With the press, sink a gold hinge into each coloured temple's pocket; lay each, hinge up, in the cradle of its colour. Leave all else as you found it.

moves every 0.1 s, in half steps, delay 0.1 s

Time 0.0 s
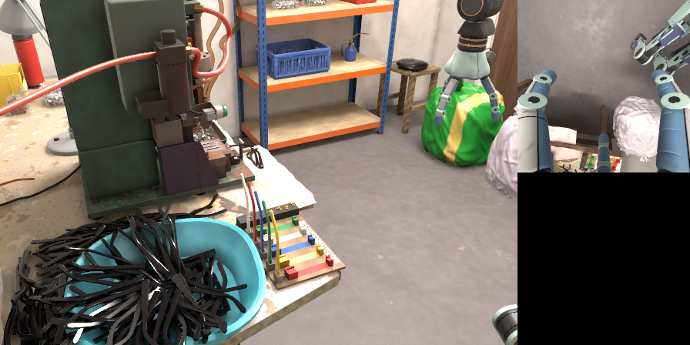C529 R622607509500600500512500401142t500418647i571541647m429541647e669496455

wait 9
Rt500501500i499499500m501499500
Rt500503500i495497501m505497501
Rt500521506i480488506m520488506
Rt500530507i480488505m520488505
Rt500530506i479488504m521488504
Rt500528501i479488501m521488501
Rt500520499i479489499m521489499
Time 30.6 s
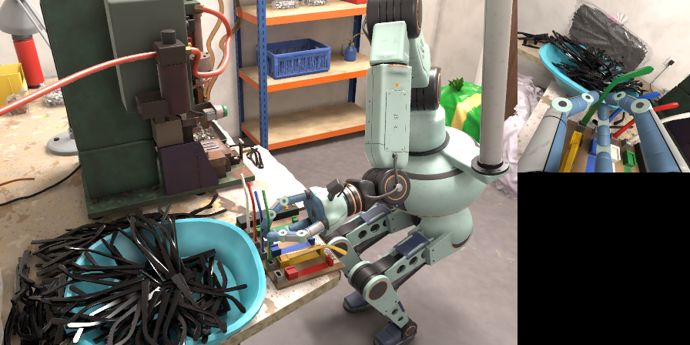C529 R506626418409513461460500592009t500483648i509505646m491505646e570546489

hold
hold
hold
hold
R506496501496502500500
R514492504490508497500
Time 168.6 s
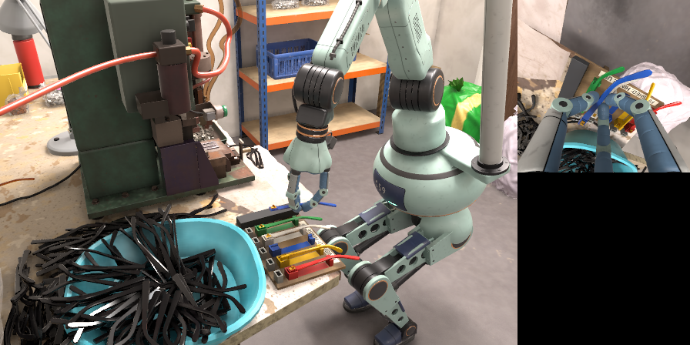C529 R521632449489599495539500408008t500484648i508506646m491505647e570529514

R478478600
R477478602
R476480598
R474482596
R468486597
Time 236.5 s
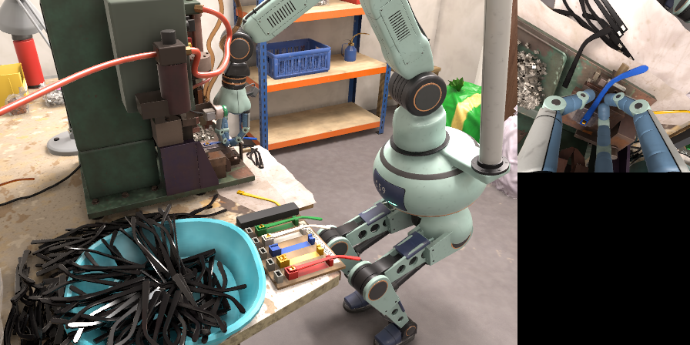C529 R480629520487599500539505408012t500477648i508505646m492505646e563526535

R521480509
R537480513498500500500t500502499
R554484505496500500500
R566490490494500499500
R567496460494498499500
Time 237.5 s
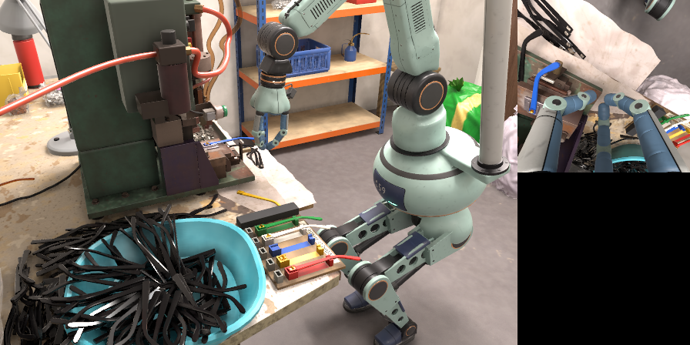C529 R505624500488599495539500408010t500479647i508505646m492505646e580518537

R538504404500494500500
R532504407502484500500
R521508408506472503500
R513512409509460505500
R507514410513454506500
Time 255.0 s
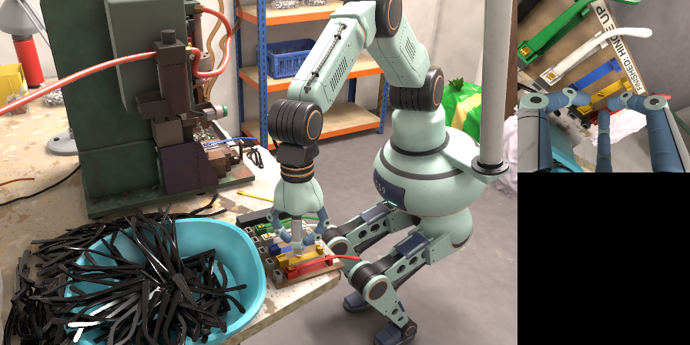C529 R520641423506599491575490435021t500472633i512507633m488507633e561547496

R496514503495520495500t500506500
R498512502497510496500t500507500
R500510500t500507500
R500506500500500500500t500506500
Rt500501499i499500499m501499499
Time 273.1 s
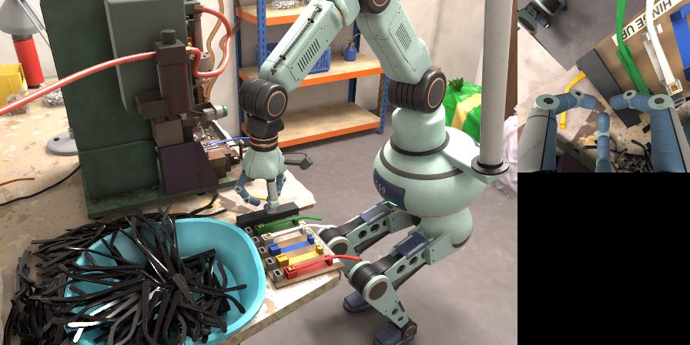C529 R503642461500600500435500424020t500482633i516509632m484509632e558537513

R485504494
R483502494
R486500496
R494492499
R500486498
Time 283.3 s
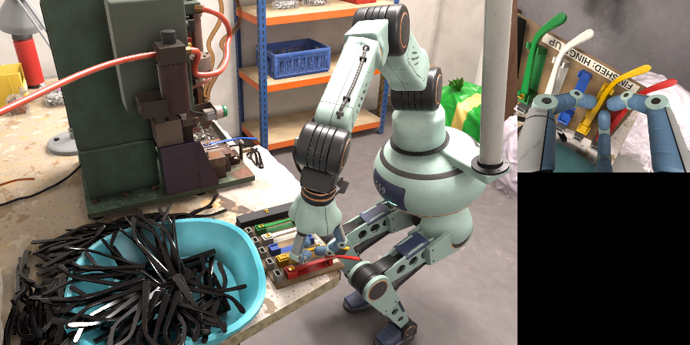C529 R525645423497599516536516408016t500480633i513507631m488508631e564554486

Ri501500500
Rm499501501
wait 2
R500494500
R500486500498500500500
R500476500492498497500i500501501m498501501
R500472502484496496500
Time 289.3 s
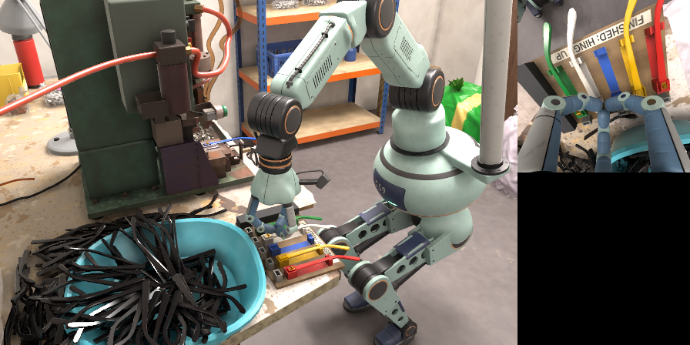C529 R509640431501600500447500415005t500489632i509505632m491505632e557548497

R510500449498568500500
R508502455498564500500
R506504468498544500500
R504506482500524500500
hold
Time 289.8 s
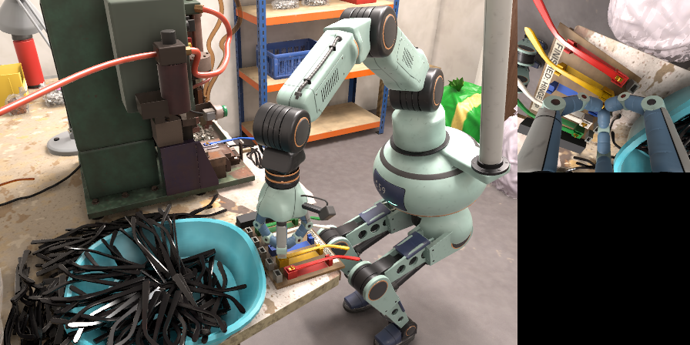C529 R512640419501600499409500458005t500489632i509505632m491505632e558555490

hold
R500500502498500500500
hold
hold
R500506500502498500500
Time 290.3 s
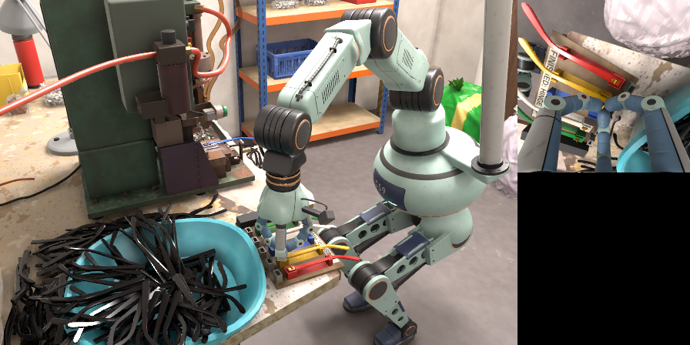C529 R512640418501600499407500463005t500489632i509505632m491505632e558556489

R500510500
R500512500502498502500
R500512500
R500508500
R500506500
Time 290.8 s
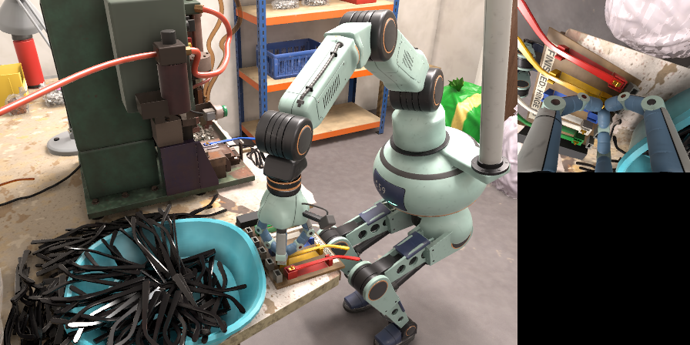C529 R512643418500600500408500461005t500489632i509505632m491505632e557557489

hold
hold
Rt500504497i495496496m505496496
Rt500501499i498499499m502499499
Rt500499500i501501500m499501500
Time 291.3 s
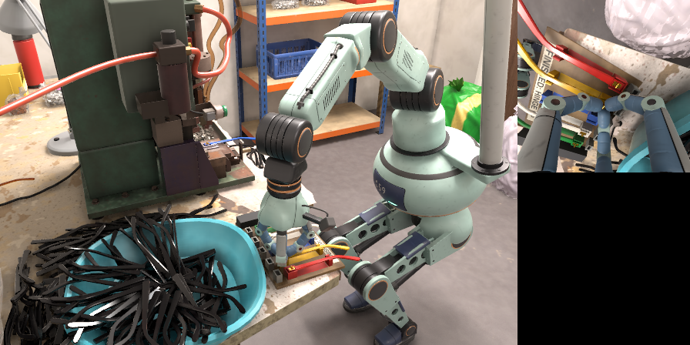C529 R512643418500600500408500461005t500489632i509505632m491505633e557557488

Rt500497500i503502500m497502500
Rt500495500i504502500m496502500
Rm496502500
Ri502501500
Rt500499501
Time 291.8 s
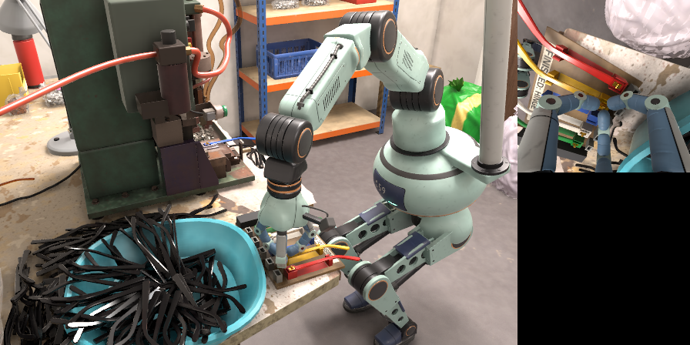C529 R512644418500600500408500461014t500485632i513507632m487508632e557557488

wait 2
R500488500
R500476500
R500468500
R500472500
R500484500
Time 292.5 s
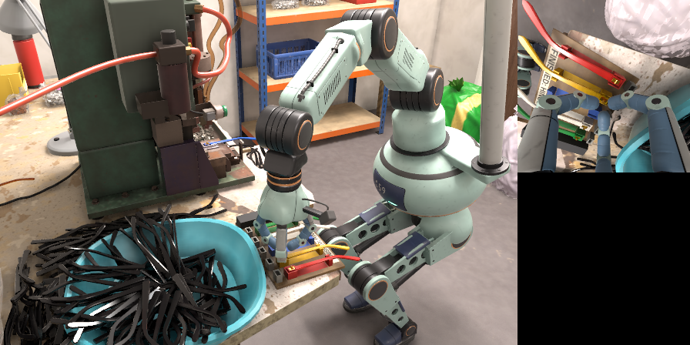C529 R512639418500600500408500461015t500484633i514507632m486508633e558556489

hold
R500500500
hold
Rt500504505i492496502m508495502
hold
Ri492496501m508495501
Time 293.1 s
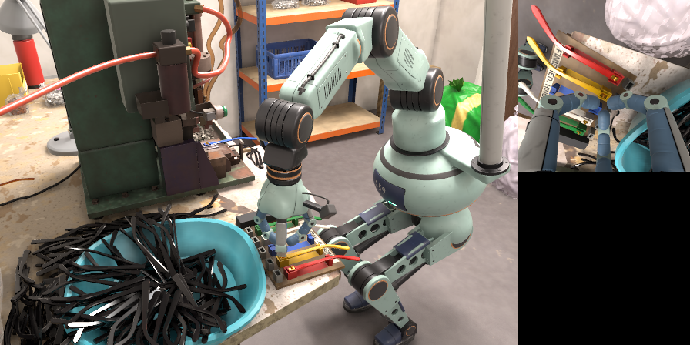C529 R512637419500600500408500461009t500486636i511506634m489506634e558555489

Rt500500502i492495501m508495501
Ri492496501m507496501
Rt500499502i494497502m506498502
Ri497500503m503500503
Ri499501503m502501503
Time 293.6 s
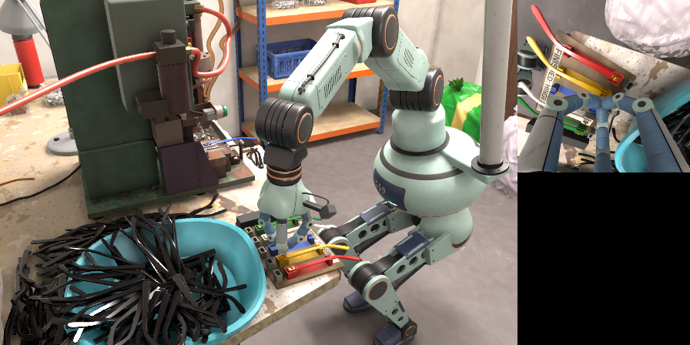C529 R512637419500600500408500461001t500487640i506502640m494502641e558555489

Ri500502504m500502504
Rt500499501i501502504m499503504
Rt500497502i502502503m498502503
Rt500497504i501501502m499501502
Rt500496504
R502498500t500496503
R506494503t500496503
R509490505500498500500
R514484516500492500500
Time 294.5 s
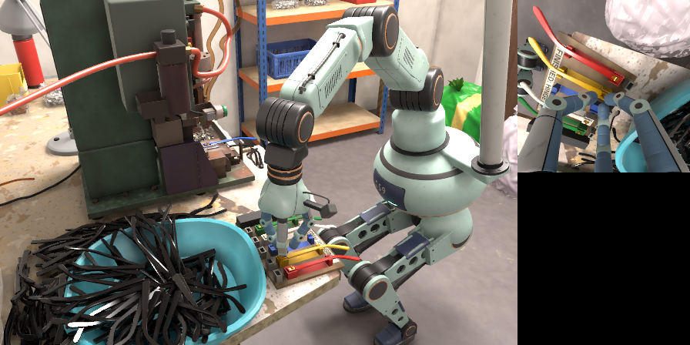C529 R513637419500600500408500461010t500480646i509505647m491505647e558554490

R515480526502486500500
R509484539502476502500
R503490545502468502500
R500490550502464502500
R500492550502462502500
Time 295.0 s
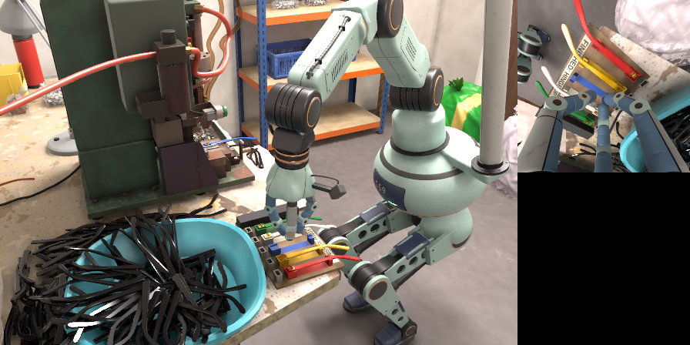C529 R515633427498600501416499446011t500479647i509505647m491505647e561546496

R500492552502462502500
R498492550501464504500
R498492552501464504500
R500492552502464502500
R500492550504462502500
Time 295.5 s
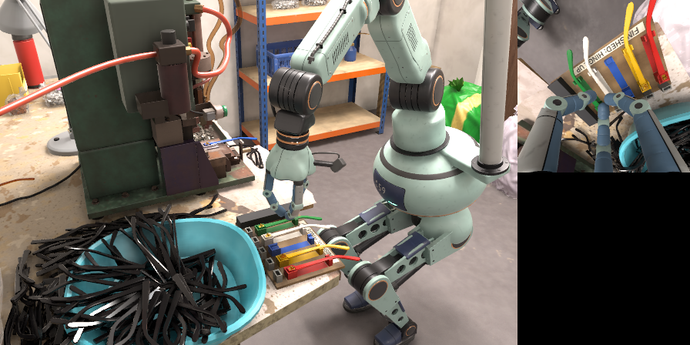C529 R515631441495600500440497420011t500479647i509505647m491505647e564536507

R500492550504462502500
R498494550502464502500
R498492550502464502500
R500492552501464504500
R500492550501464504500
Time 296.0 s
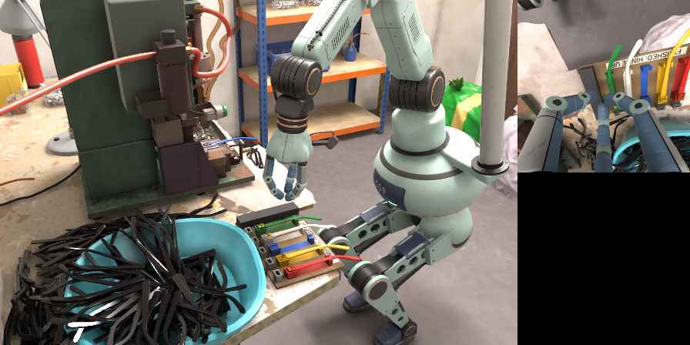C529 R514629454492600499471497404011t500479647i509505647m491505647e568529516

R500492550502462502500
R498492550504462502500
R498492552504464502500
R500494552502464502500
R500494550501462504500
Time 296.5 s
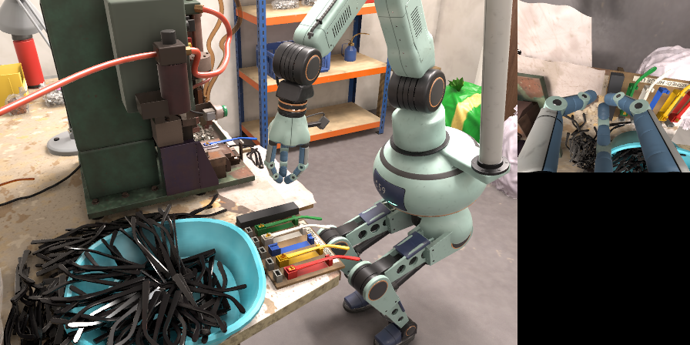C529 R514626468490599498505498400011t500479647i509505647m491505647e573523526

R498492552501464504500
R493492556502468502500
R488494563502472502500
R477496576502482502500
R465498586502492500500
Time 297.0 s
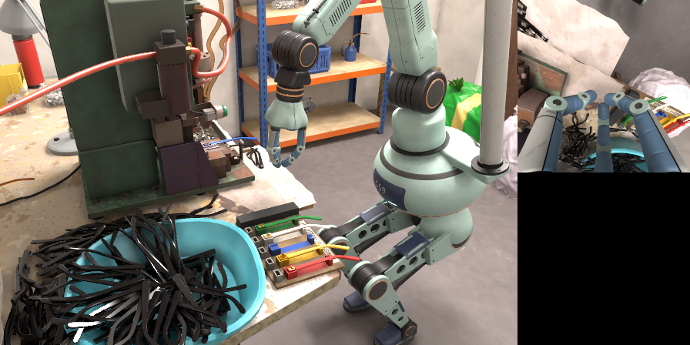C529 R513625483488599494537499407011t500479647i509505647m491505647e579519534

R458500594
R454498595
R454498595
R455498591
R453498575
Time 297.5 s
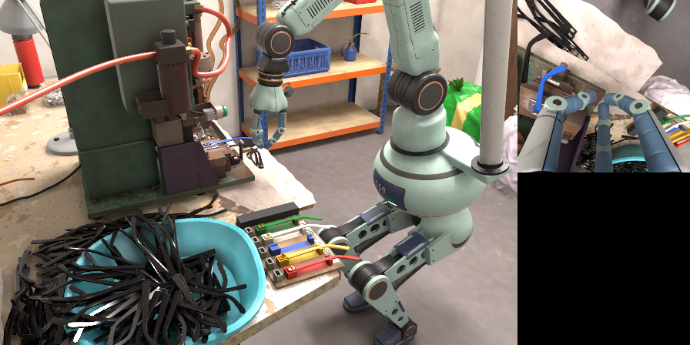C529 R502624508488599494540499408011t500479647i509505647m491505647e579519538

R451500556
R452502532
R453502518
R463502509
R477502505
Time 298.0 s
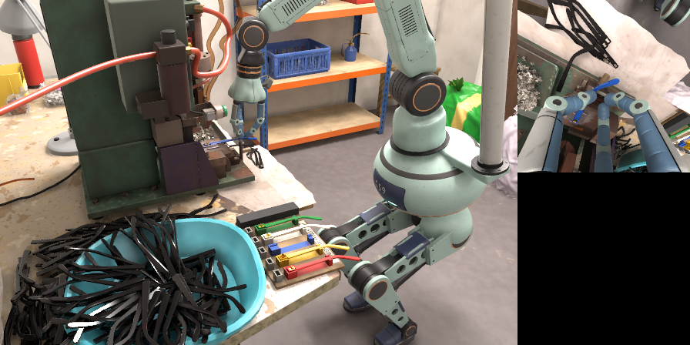C529 R489624521488599494540499408011t500479647i509505647m491505647e571522538

R490500503
hold
hold
hold
R487504494
R475510489
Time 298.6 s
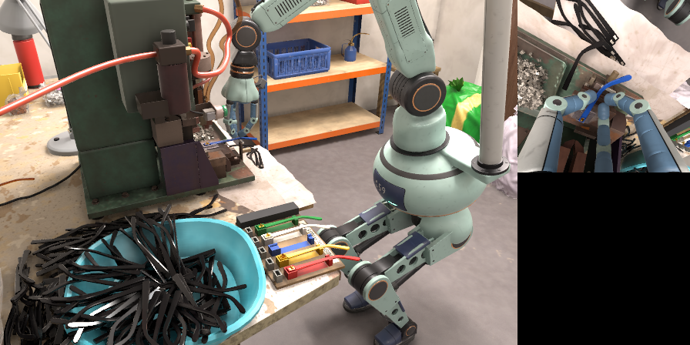C529 R485624522488599495540500408011t500479647i509505647m491505647e569523537

R475516487
R481518490
R489518495
R494516499
hold
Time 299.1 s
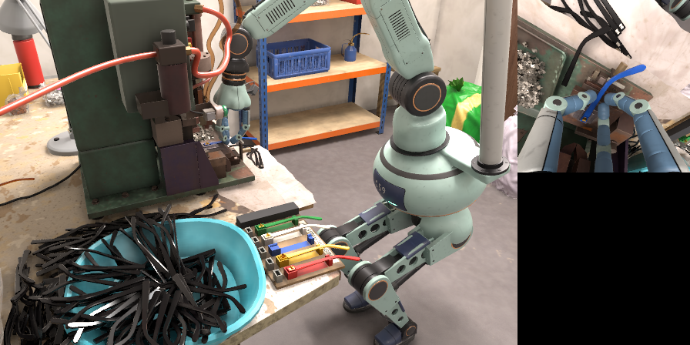C529 R480628520488599495540500408011t500479647i509505647m491505647e563526536

R498502502
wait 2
Rm497501501
Rm497500501
Rt500502501m496500501
Rt500503500
hold
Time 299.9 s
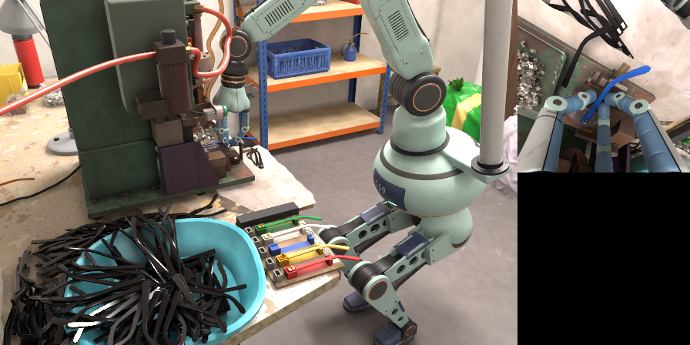C529 R480629520488599495540500408010t500479647i509505647m492505646e562526536

Rt500504499
hold
Rt500503500m497499501
Rt500503500
hold
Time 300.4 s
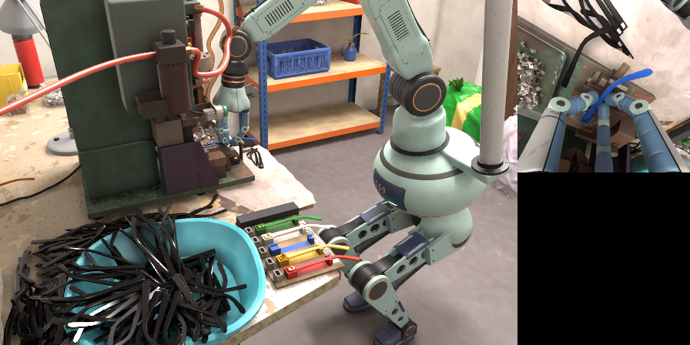C529 R480629520488599495540500408008t500483647i508505647m492505646e562526536

Rt500504499m498499501
hold
Ri501498500
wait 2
R500498500
R502494500
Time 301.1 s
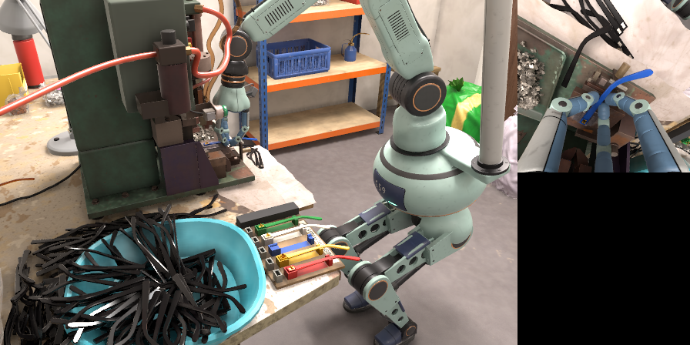C529 R480629520488599495540500408008t500484648i509505647m492505646e562526536

R508486503
R519480508i500500499m501500500
R535480510m501499499
R552482506
R562488487i500498500
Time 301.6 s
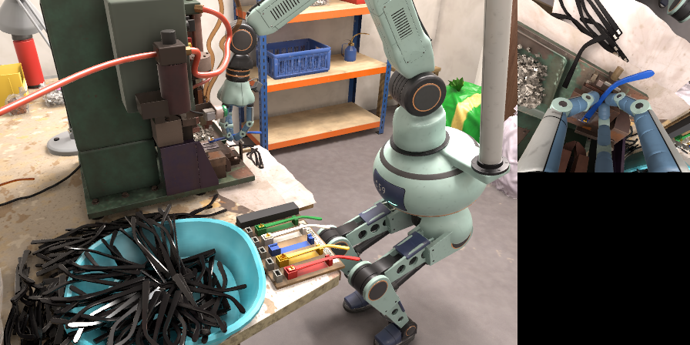C529 R484626521488599494540500408008t500484648i509506646m491506647e568523537

R569494466i499497500m500497499
R566500438i500496500
R556502418
R547502409
R546500405
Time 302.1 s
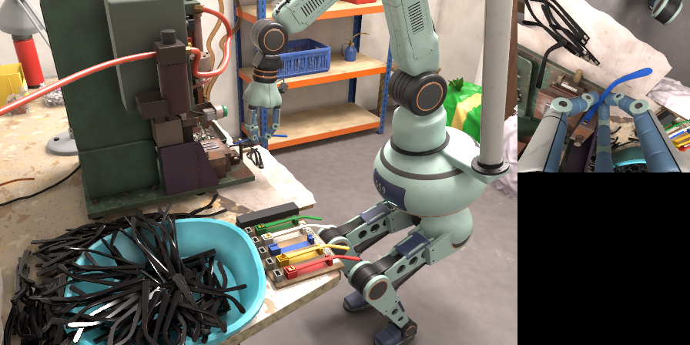C529 R501624510488599495540500408008t500484648i509505647m492505646e579519538

R544502403
R542504404
R540506400
R534508401
R529514399
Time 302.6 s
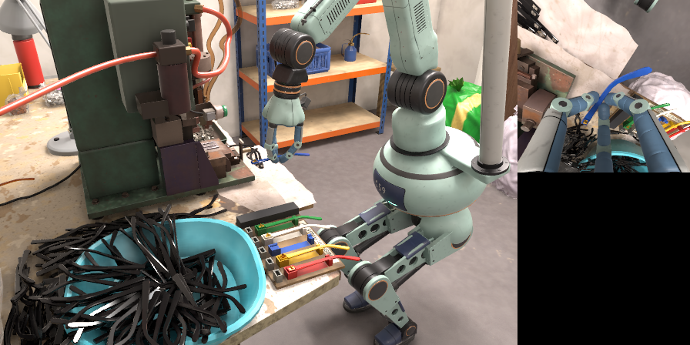C529 R512625484488599495540501408008t500484648i509504647m492505646e579519534

R524518400
R523520398
R522518400
R523520398
R522520400
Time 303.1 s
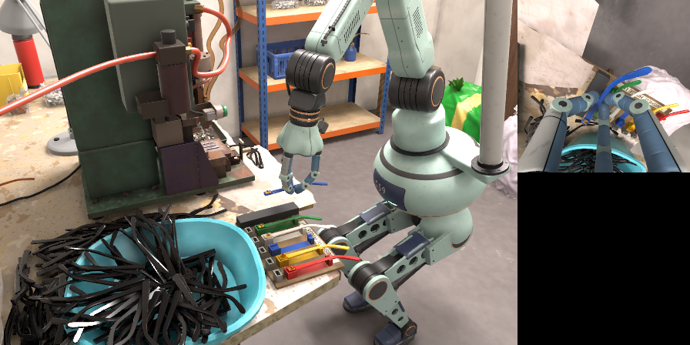C529 R520629456488599496540501408008t500484648i509504647m492505646e572526520

R520520406
R514522417
R503528440500502498500
R492530465
R488524482498500500500
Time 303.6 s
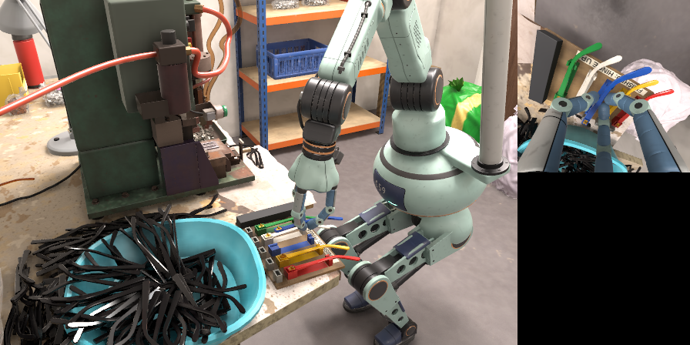C529 R524635433489599496539501408008t500484648i509504647m492505646e568535504

R491516493
R496508500
hold
hold
R502506500504500502500
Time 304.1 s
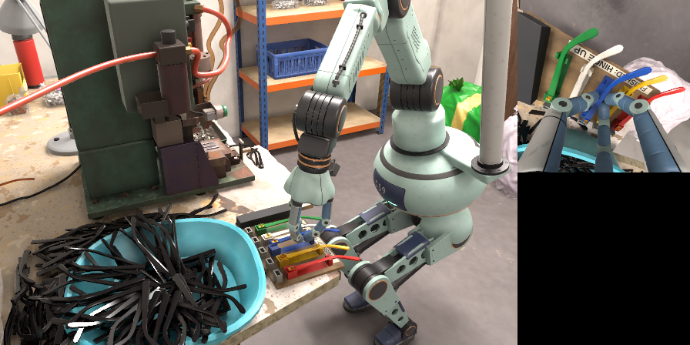C529 R522639431489599495539500408008t500484648i509504647m492505646e566538502

R502512500508502503500
R502514500508502499500
R500514500507502495500
R498512500505502493500
R498508500503500492500
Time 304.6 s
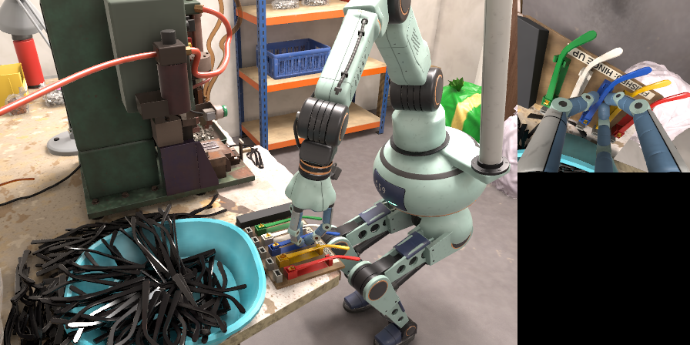C529 R522642431490599501538505408008t500484648i509504647m492505646e565541499

R500504500
hold
hold
Rt500498500i499501500m499500501
Rm500499501
Ri499502499
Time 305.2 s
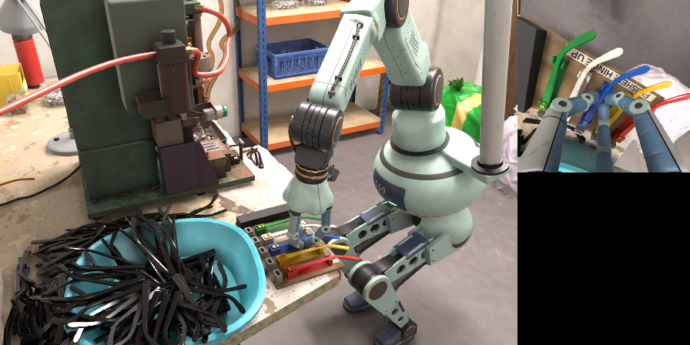C529 R522643431493600502538505408008t500483648i509505647m492505646e564542498

Rt500498500i500500499
Rt500498500
Rt500498500i501499501m499500500
Rt500498500
Rt500498500
Rt500498500
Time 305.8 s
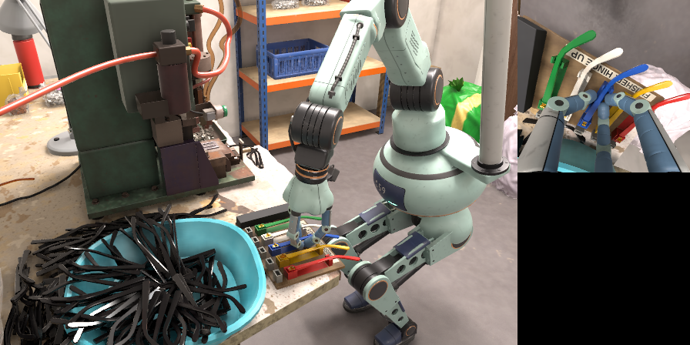C529 R522643431493600502538505408011t500479648i509505647m491505647e564542498

Rt500499499m500500499
Rt500500499
Rt500501499
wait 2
R498496498t500501500
R499488496
R500480496
R503476492
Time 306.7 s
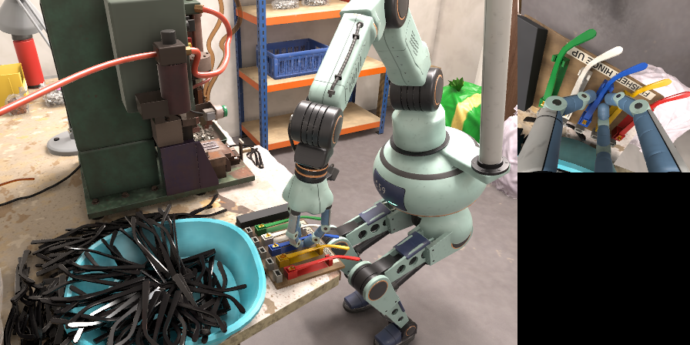C529 R522642431493600502538505408011t500479647i509505647m491505646e564542498

R506478483496500503500
R514488469491498505500
R517498460489498507500
R514506469
R506510485496500501500
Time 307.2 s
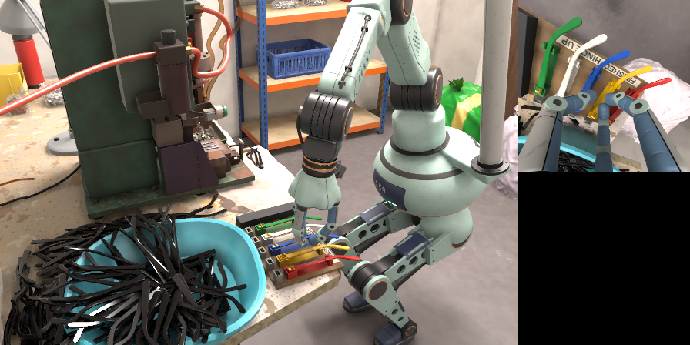C529 R524638424490599497539501408011t500479647i509505647m491505646e567541497

R501508494
hold
hold
hold
R500492500t500490498i502501493m498502494
R500486500500504500500t500490493i505503486m495503487
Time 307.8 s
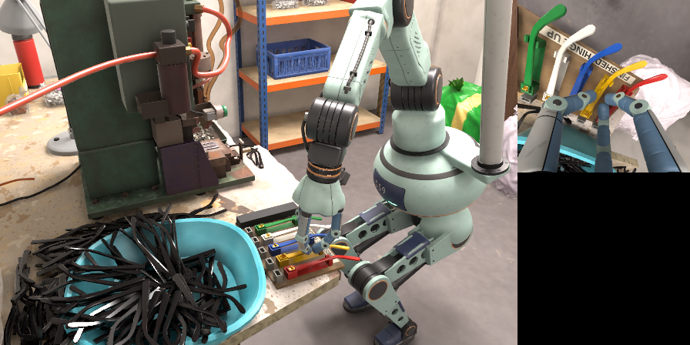C529 R525639422489599495539500408011t500479647i509505647m491505646e567542496

R494484499500518500500t500491487i505503487m495503488
R488488497498536498500t500496488
R482494496499556496500t500503493
R478500495499570494500
R477504493497576494500t500504499
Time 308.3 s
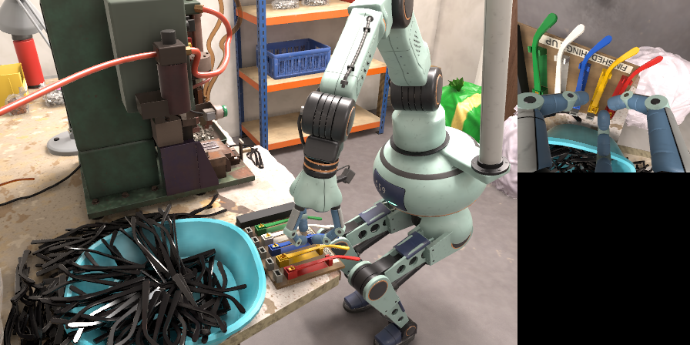C529 R523636421489599497514499401024t500470634i513507633m487507633e566543496

R479506493497574494500t500505499
R478506495497576496500t500506500
R476506495497576496500t500508500
R476504495497576494500t500507500
R477504493497574494500t500501500
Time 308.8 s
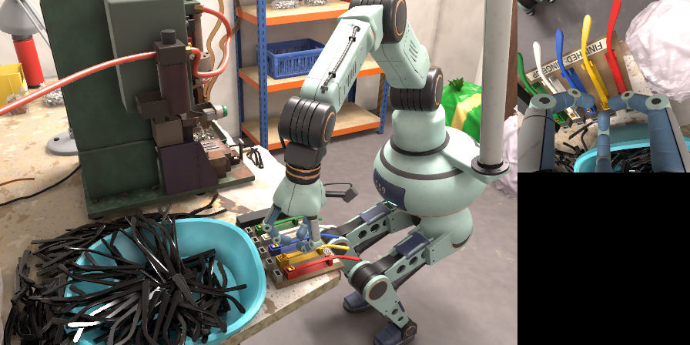C529 R517637420495600501446498416018t500479633i513508633m487508633e562550491

R479508493497570496500t500502498i496498497m504498497
R482510496497560496500t500502500i501500500m499500500
R488510499498538498500m499501500
R494508499500518500500i502501501m498501501
R498506500500506500500i501501501
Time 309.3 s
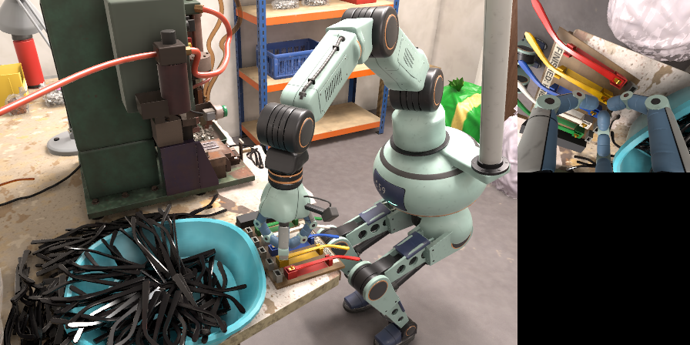C529 R512639419500600500409500458014t500484632i513507632m487507632e558555489

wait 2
R500500500500500500500
hold
R500506500
R500510500500498500500
R500512500
